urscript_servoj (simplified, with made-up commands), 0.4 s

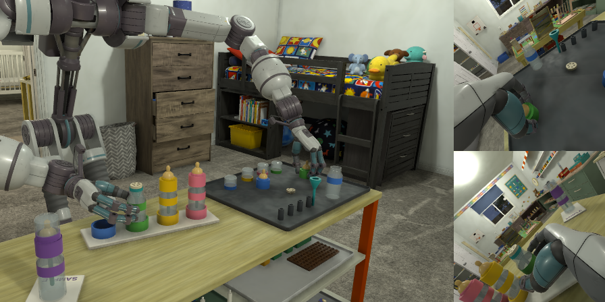R joints 37 55 -69 116 125 50 7, 591 -145 74, 64 73 -25, 75 -66 -1, 62, tips 21 17 153, 30 100 154, 6 100 154. L joints 103 75 -122 91 56 -18 42, 654 574 32, 0 0 -100, -100 3 0, 38, tips 22 -29 153, 30 -86 154, 6 -88 154. Torso joints 500. Base. Camera 1442 -705 509, -66 70 -27, 72 69 4
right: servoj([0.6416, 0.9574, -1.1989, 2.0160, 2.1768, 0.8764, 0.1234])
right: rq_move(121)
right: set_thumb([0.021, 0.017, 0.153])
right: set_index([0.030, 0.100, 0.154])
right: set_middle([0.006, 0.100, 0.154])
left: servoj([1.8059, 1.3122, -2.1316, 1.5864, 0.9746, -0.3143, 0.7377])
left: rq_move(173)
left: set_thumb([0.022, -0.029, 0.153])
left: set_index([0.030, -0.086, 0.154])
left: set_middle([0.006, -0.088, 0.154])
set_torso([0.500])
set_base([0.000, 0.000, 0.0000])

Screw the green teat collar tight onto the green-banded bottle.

right: servoj([0.6413, 0.9577, -1.1989, 2.0157, 2.1763, 0.8762, 0.1243])
right: rq_move(120)
right: set_thumb([0.022, 0.017, 0.153])
right: set_index([0.029, 0.100, 0.154])
left: servoj([1.8596, 1.3692, -2.0783, 1.7217, 0.9523, -0.4471, 0.7512])
left: rq_move(205)
left: set_thumb([0.025, -0.063, 0.142])
left: set_index([0.030, -0.062, 0.147])
left: set_middle([0.007, -0.076, 0.150])
set_base([0.000, 0.000, -0.0002])
